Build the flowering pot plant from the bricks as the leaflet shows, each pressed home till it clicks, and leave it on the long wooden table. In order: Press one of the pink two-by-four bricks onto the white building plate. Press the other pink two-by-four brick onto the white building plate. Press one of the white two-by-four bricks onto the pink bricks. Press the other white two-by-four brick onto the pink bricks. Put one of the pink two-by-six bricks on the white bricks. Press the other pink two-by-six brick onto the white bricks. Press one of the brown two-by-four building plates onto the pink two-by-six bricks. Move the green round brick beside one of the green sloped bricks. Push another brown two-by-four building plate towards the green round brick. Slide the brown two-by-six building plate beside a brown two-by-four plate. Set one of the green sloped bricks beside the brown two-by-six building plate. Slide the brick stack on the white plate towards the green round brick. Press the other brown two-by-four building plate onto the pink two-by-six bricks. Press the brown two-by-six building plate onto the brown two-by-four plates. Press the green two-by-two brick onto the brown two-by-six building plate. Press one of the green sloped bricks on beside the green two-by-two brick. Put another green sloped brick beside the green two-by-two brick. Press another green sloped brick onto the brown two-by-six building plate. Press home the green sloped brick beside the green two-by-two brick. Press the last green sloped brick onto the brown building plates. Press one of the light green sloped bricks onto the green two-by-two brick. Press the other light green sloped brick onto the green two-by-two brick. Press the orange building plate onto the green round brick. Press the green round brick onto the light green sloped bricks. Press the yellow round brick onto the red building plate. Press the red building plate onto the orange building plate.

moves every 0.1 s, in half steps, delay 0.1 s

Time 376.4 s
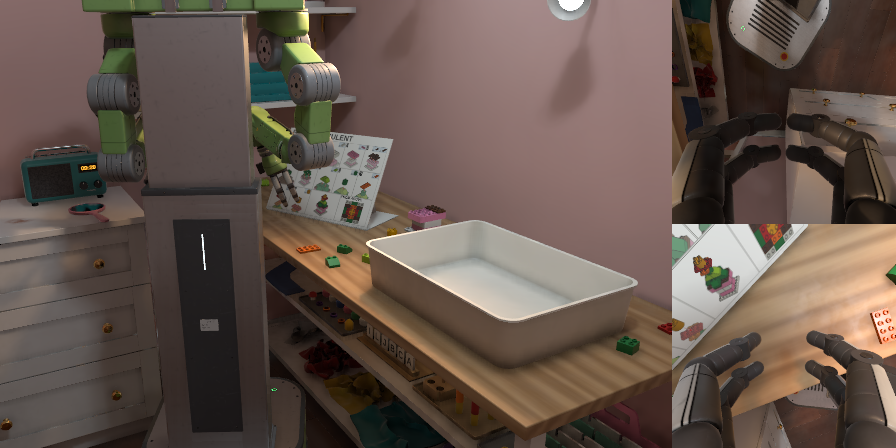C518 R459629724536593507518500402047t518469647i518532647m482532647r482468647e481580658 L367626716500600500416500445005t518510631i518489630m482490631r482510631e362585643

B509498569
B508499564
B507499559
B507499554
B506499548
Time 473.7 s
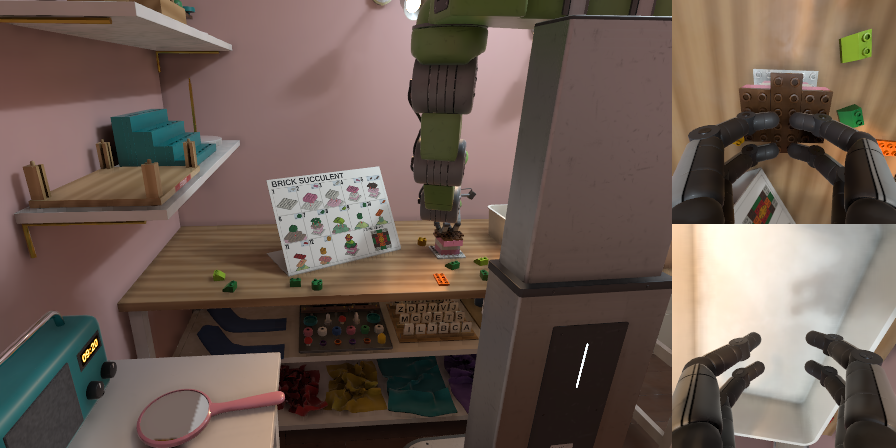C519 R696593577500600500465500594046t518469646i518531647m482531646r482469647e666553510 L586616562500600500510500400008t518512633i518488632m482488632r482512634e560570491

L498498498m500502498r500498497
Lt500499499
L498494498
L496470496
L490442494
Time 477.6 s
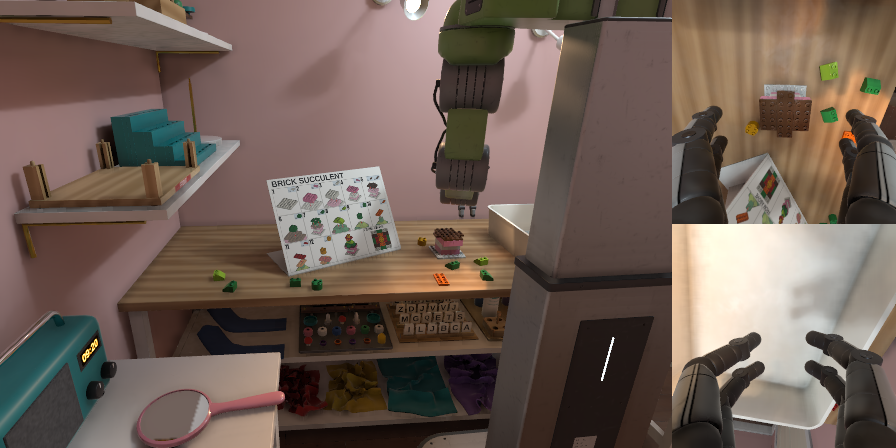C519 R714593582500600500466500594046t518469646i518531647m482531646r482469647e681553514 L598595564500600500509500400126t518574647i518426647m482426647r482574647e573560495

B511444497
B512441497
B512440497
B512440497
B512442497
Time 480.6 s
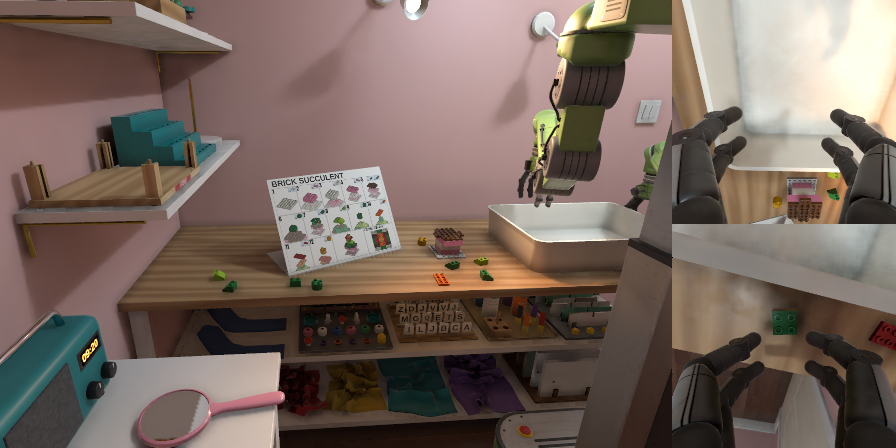C519 R781622600500600499468501595046t518469646i518531647m482531646r482469647e749563530 L668595584500600500507500400090t518556647i518450647m482451646r482551647e643560516

R500498496502498500500 Lt500492500i500512500m500513500r500488500
Lt500491500i500512500m500512500r500488500
R498498498500500500500 Lt500491500i500510500m500505500r500489500
Lt500491500i500505500m500504500r500495500
R498498498 Lt500490500i500503500r500496500
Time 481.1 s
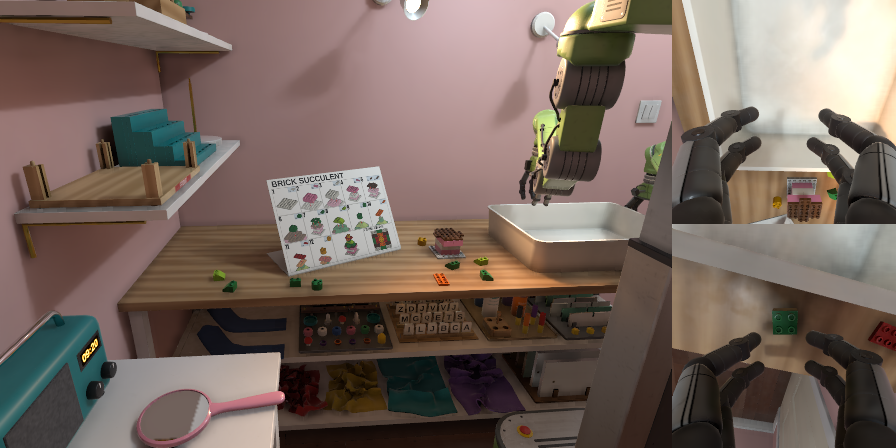C519 R781622600500600500468500595046t518469646i518531647m482531646r482469647e749564530 L668595584500600500507500400059t518541647i518467647m482466646r482533647e643560516

Lt500499500i500503500
Lt500496500i500509499m500509499r500491499
Lt500499500i500501500m500501500r500499500
R492504498 Lt500495500
R484514498500502500500 Li500496500r500504500
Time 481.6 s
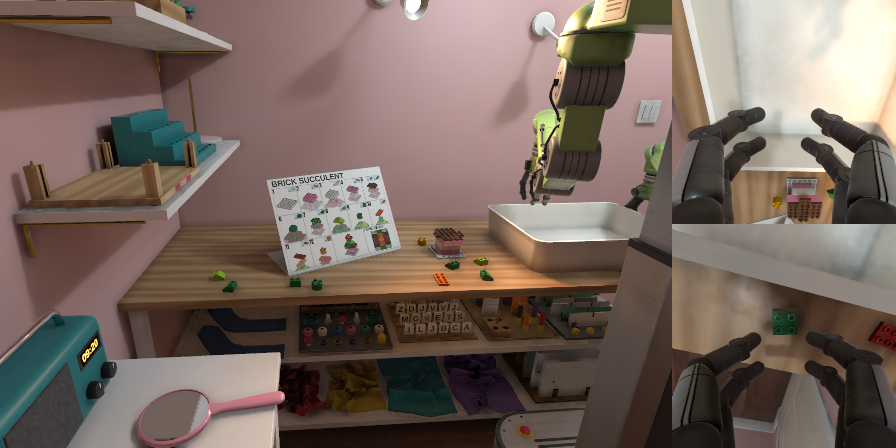C519 R781622600500600500468500595046t518469646i518531647m482531646r482469647e749564530 L668595584500600500507500400048t518536647i518471646m482471646r482529646e643560516

R484520496 Lt500496500i500498500r500502500
R492520496t500501500i500499500m500499500r500501500 Lt500498500
R498522498t500506500i500493500m500494500r500507500
R498524498t500511500i500489500m500489500r500511500
R498518498t500505499i500492498m500492498r500508498
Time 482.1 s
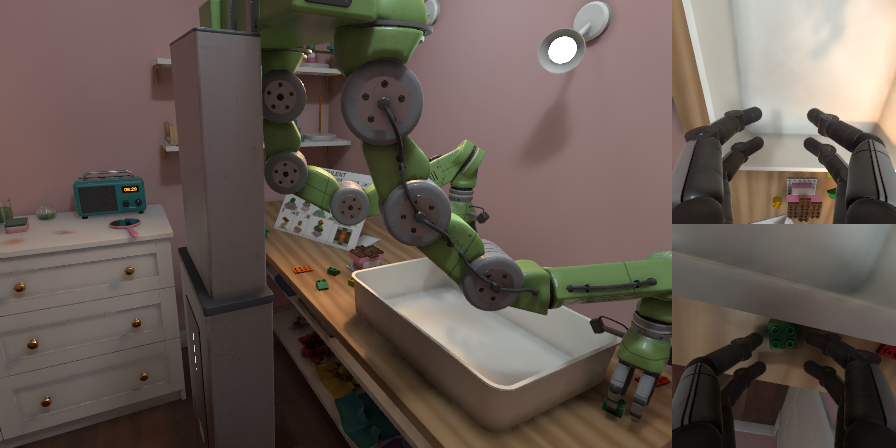C518 R640631405499600500574500567039t518472646i518528647m482528646r482473647e563568405 L581597500500600500412500453047t518532647i518469646m482469646r482531647e509563495

R498510499t500501500i500499500m500499500r500501500
R498504499t500499500i500501500m500497500r500502500
Rt500508498i500489497m500490497r500511497
R497498501t500519493i500474490m500475490r500526490
Rt500527489i500463482m500466483r500534482
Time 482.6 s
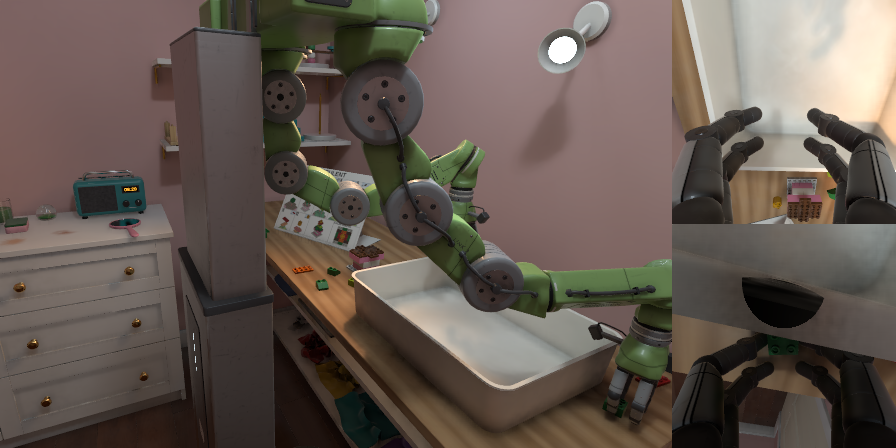C518 R640634405500600500574500567027t518478646i518521646m482517644r482484644e563568405 L581597500500600500412500453047t518532647i518469646m482469646r482531647e509563495

Rt500524490i500467484m500477489r500523488
Rt500523491i500469486m500486494r500514494
Rt500518493i500474490m500491497r500509497
R497496501t500515495i500478492m500495499r500505498
R497492501t500512496i500482494m500498500r500502499
R497488501t500510498i500485496m500501501r500499501
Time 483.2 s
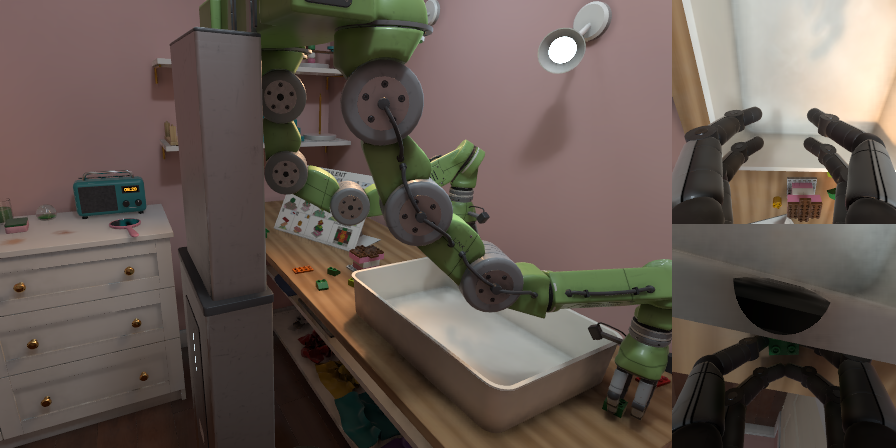C518 R640633405500600500574500567026t518479646i518521646m482507642r482495641e563568405 L581597500500600500412500453047t518532647i518469646m482469646r482531647e509563495

R497480501t500508498i500488497m500504502r500496502
R497472501t500507498i500490497m500505502r500495502
R497464501t500505498i500493498m500507502r500493502
R498460499t500504499i500494499m500507502r500493502
R498470499t500503499i500495499m500506502r500494502
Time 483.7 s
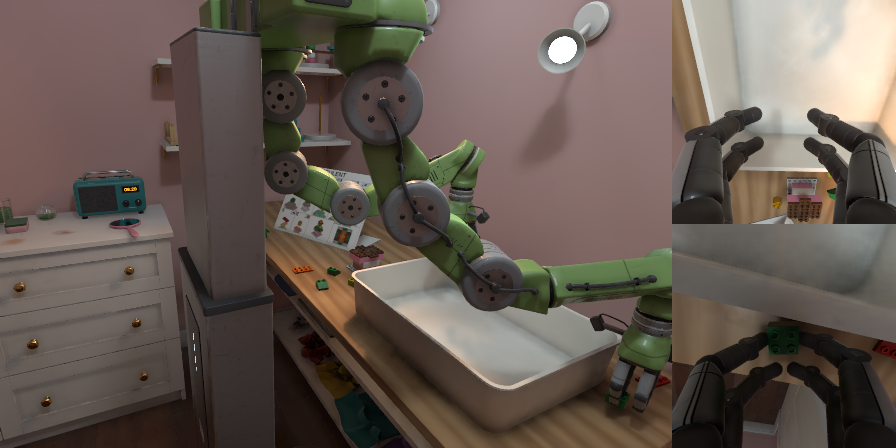C518 R640628405500600500574500567027t518478647i518521646m482512644r482489644e563568405 L581597500500600500412500453047t518532647i518469646m482469646r482531647e509563495

R497484501t500504499i500494498m500502501r500498501
Rt500506498i500491497m500498499r500502499
Rt500507498i500490497m500496499r500504499
Rm500497499
hold
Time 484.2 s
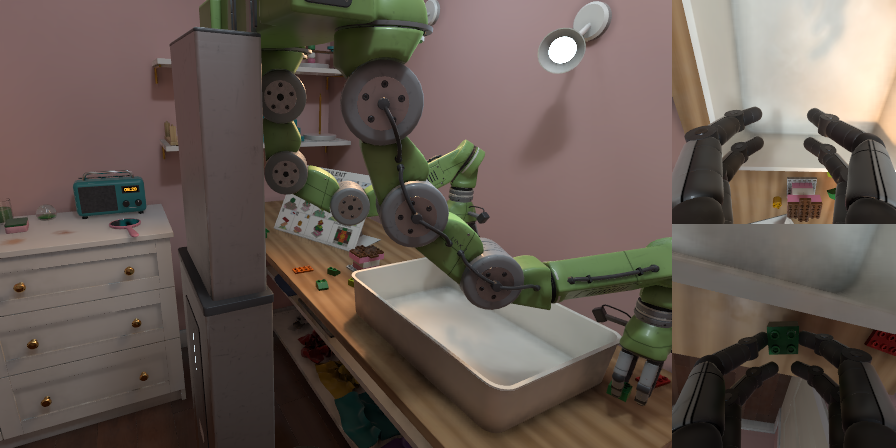C518 R640624405500600500574500567027t518478647i518521647m482514645r482486644e563567405 L581597500500600500412500453047t518532647i518469646m482469646r482531647e509563495

Rt500506498i500491497r500499500
Ri500492498m500501500
Rt500505498i500493498m500502500r500498500
R499498502
Ri500492497m500501500
Rt500508498i500488496m500496499r500504499
R496486500t500514496i500481493m500488496r500511496 L491496505
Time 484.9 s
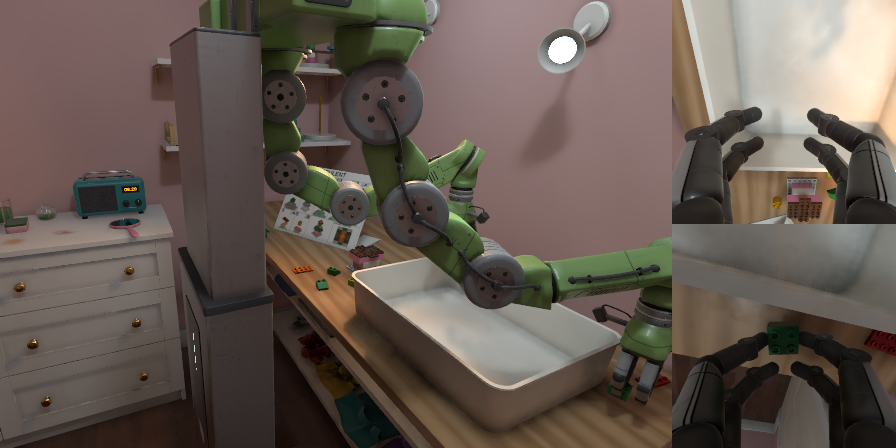C518 R641624405500600500574500567027t518478646i518521646m482515644r482486644e563567405 L581597500500600500412500453047t518532647i518469646m482469646r482531647e509563495

R496456500t500523491i500469486m500478489r500522489 L473494521
R497424501t500527487i500462480m500475485r500526485 L453490538
R494400504500494500500m500480488r500521488e511488500 L433486554e442478512
R491398507500478500500t500528487i500460479m500479488r500521488e513496499 L422486564e432470512
R487418514499452502500e516496503 L416488568e431470509
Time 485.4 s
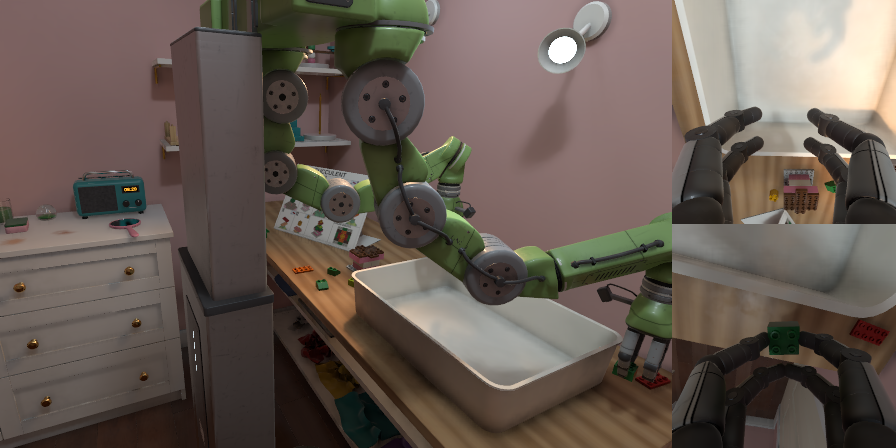C518 R640610405500600500573500568025t518480646i518521646m482506641r482496641e564565405 L572596508500600500412500453047t518532647i518469646m482469646r482531647e500560497

R482444521498432504500 L419492565
R480460526499422502500 L427496562
R476470526499418502500 L435504555
R473476528499418502500 L449514541
R471478531500420500500 L467518525
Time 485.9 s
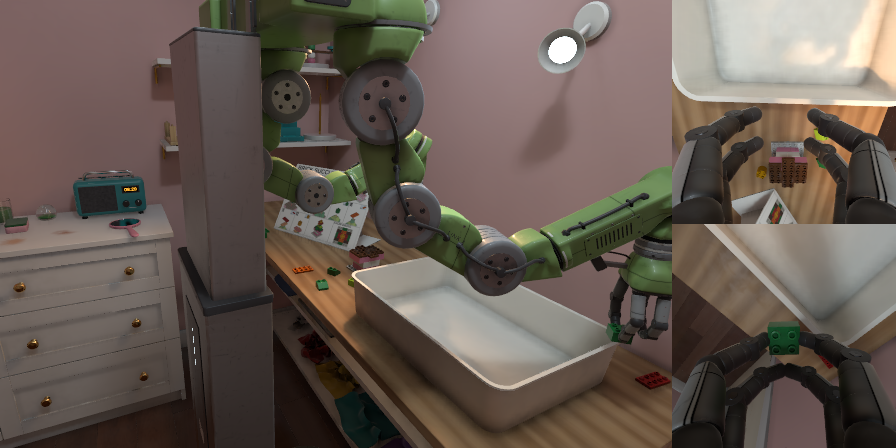C518 R636595411501600500522500598025t518480646i518521646m482506641r482496641e564561407 L553594524501600499412500453047t518532647i518469646m482469646r482531647e484557498

R471482533500422500500 L484510511
R471490533499430502500
R473504528499448502500
R478514521502466501500 L500500500
R486510512502484501500
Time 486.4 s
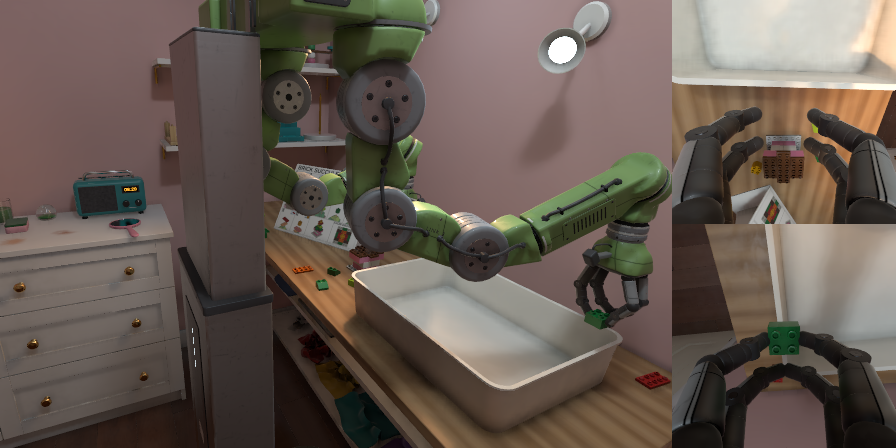C518 R629593419500600499458501591025t518480646i518521646m482506641r482495641e557558410 L548596528500600500412500453047t518532647i518469646m482469646r482531647e482558498

hold
hold
R498498499500500500500
B499504500
B496512500
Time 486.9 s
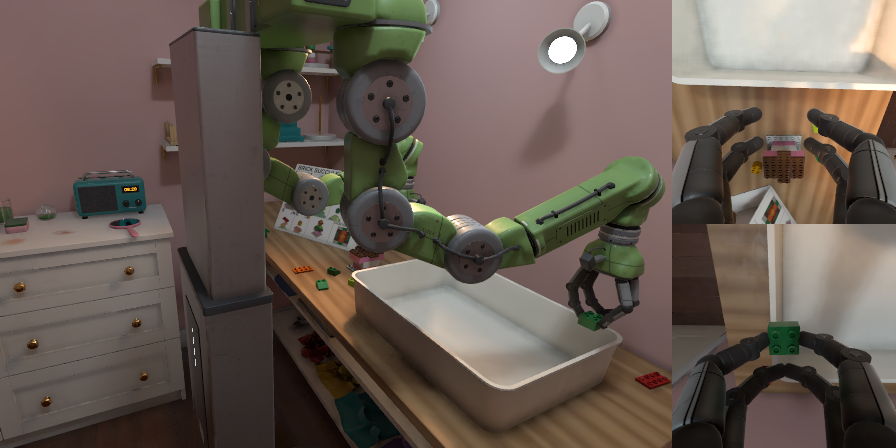C518 R627594420500600500451500587025t518480646i518521646m482506641r482495641e555559410 L549597528500600500412500453047t518532647i518469646m482469646r482531647e482558498

L495500502 B493523500
B490535500
B487545500
B484552500
B483557500
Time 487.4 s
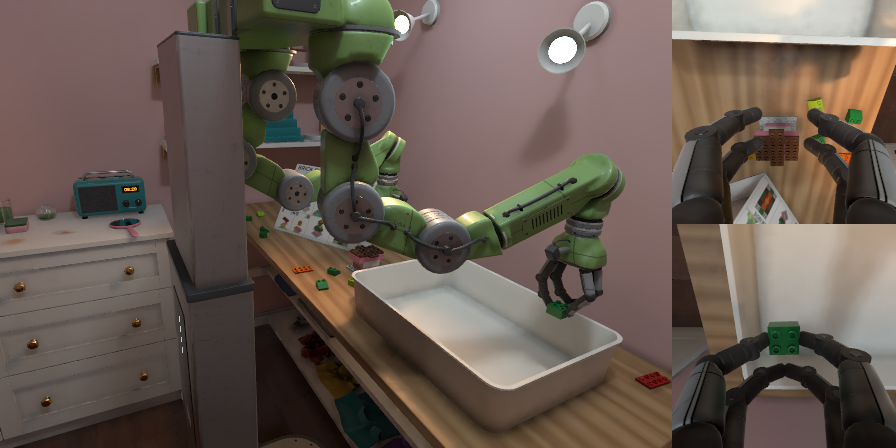C518 R615594433500600500451500587025t518480646i518521646m482506641r482495641e545558421 L536597540500600500412500453047t518532647i518469646m482469646r482531647e471558509

B482561500
B481563501
B481563501
B482561500
B484556500
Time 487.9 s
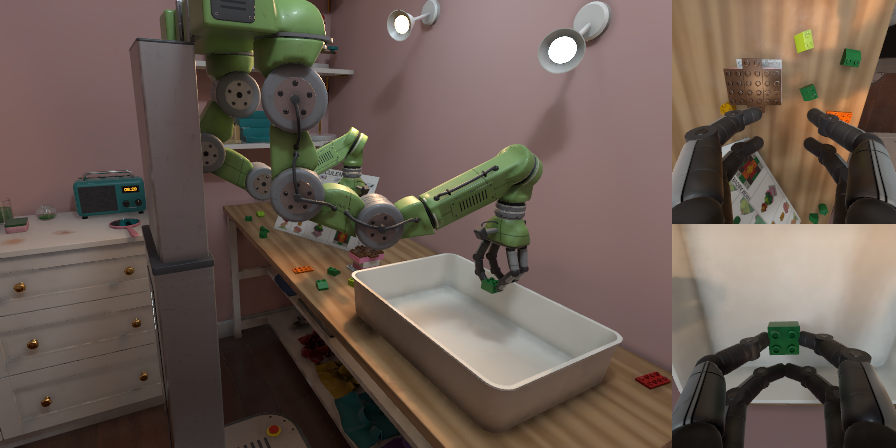C518 R590594458500600500451500587025t518480646i518521646m482506641r482495641e521559445 L512597565500600500412500453047t518532647i518469646m482469646r482531647e447558533

B485550500
B488542500
B491532500
B494521500
B497509500
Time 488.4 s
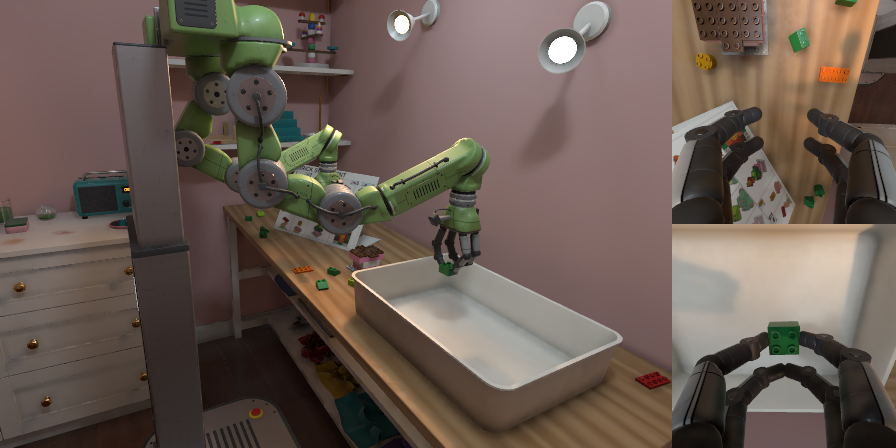C518 R573593476500600500451501587025t518480646i518521646m482506641r482495641e503559464 L494597583500600499412500453047t518532647i518469646m482469646r482531647e429558552

hold
hold
hold
hold
hold
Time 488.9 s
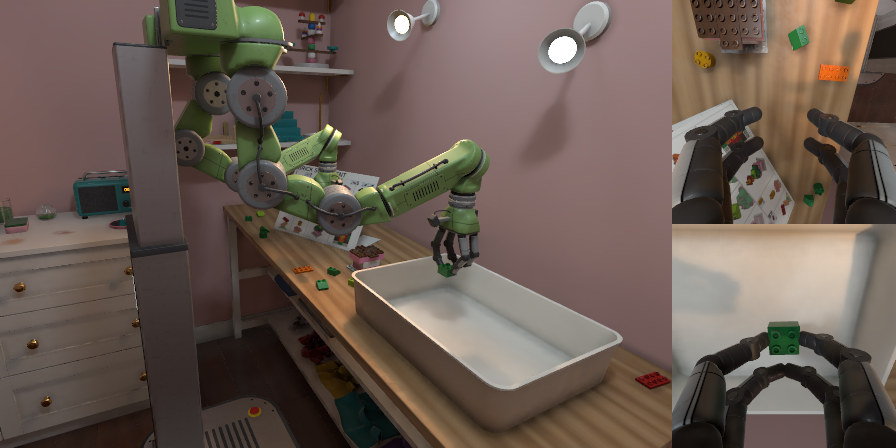C518 R573594475500600500451500587025t518480646i518521646m482506641r482495641e501559466 L495597583500600500412500453047t518532647i518469646m482469646r482531647e428558553

hold
hold
hold
hold
R486486527 L506488527500510500500
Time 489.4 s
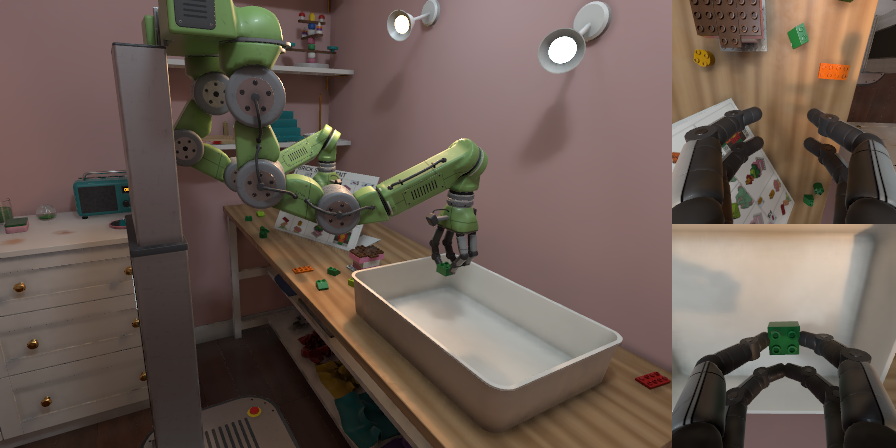C518 R573594476500600500451500587025t518480646i518521646m482506641r482495641e501559466 L494597583500600500412500453047t518532647i518469646m482469646r482531647e427558553

R471474557 L514478558500520500500
R459480585e490490513 L521490588500528500500e542470538
R451494603 L519512602501534498500
R448504610 L502522606501540498500
R449510609 L478522602501544498500
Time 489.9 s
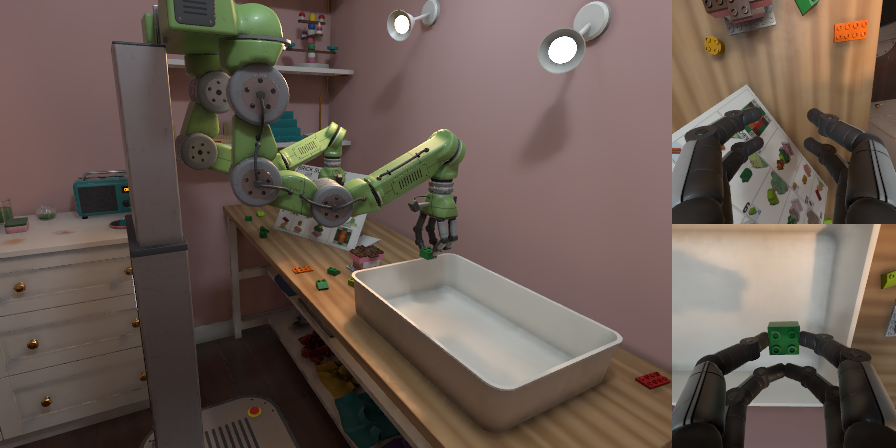C518 R564591495501600500451501587025t518480646i518521646m482506641r482495641e497556471 L499596602499600499403499475047t518532647i518469646m482469646r482531647e436553561

R449510609 L451518592503546499500
R448510606 L433516580503546499500
R448510606 L419514567503546499500
R450510607 L412512562503548499500
R450510607 L410512557502548501500
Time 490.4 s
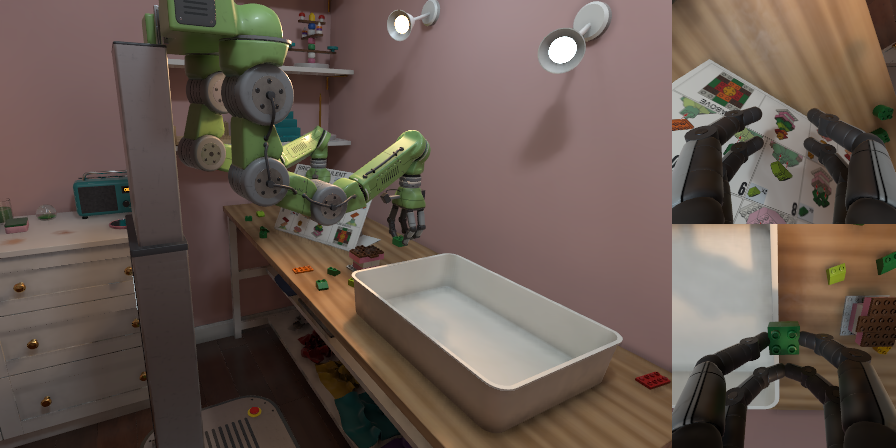C518 R551594525500600499451501587025t518480646i518521646m482506641r482495641e492559482 L483601625500600499402500517047t518532647i518469646m482469646r482531647e434553568

R451512608 L410512553502548501500
R452516606 L408510552502548501500
R453520604 L409510550502548501500
R454528598 L407512549501546503500
R459536585 L407516549501546503500
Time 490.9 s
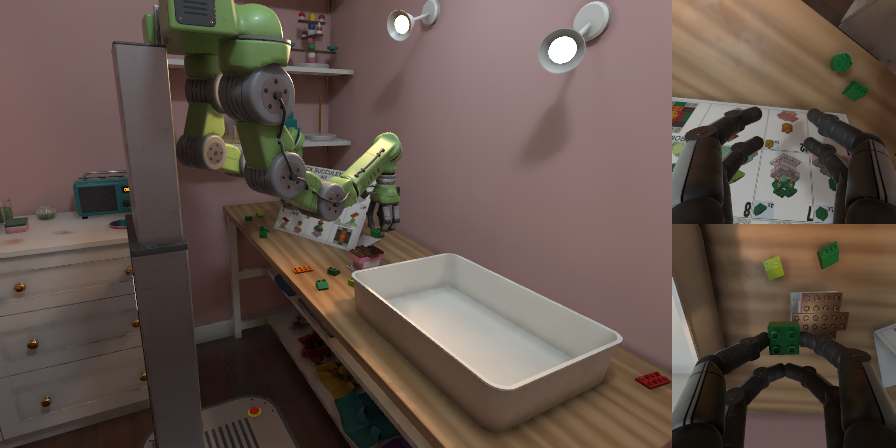C518 R537600557500600499451501587025t518480646i518521646m482506641r482495641e492562500 L457605641500600500422501562047t518532647i518469646m482469646r482531647e425552572

R473542558 L409524550502544501500
R485540530 L412536547502542501500
R494524508 L422554540502536501500
R501506498 L436566531502532501500
R502500496e501502498 L461564520502522501500e493512517
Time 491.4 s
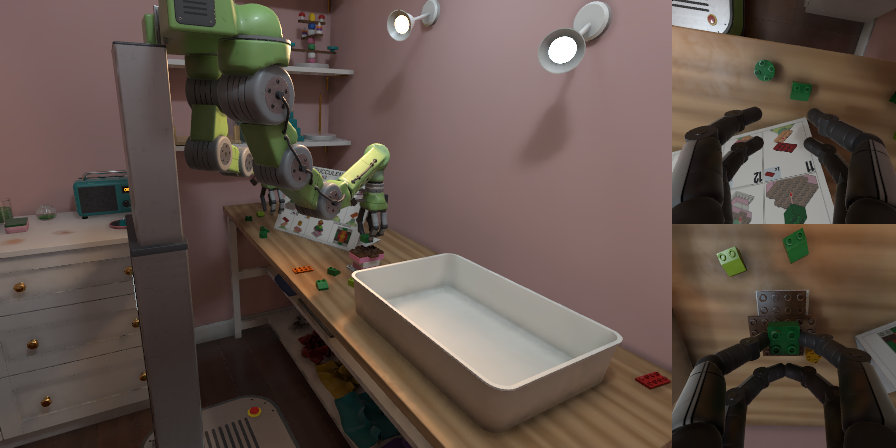C518 R533608566500600499451501587025t518480646i518521646m482506641r482495641e490563504 L436615653501600499446501584047t518532647i518469646m482469646r482531647e421553577

R502500496502500501500 L481552509504512502500
L494530499
L501508498502502501500
hold
hold
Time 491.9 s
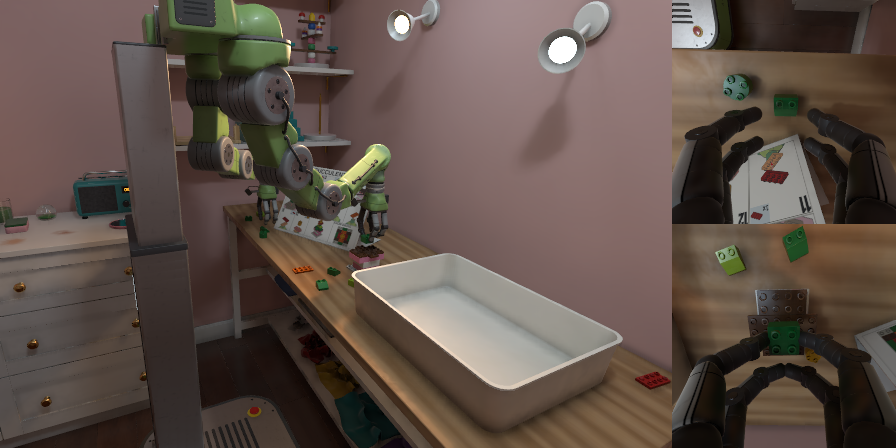C518 R533608566500600500451500587025t518480646i518521646m482506641r482495641e490564503 L433625655500600500454500589047t518532647i518469646m482469646r482531647e419555579

hold
L499498497
L500498496
R500498496
hold
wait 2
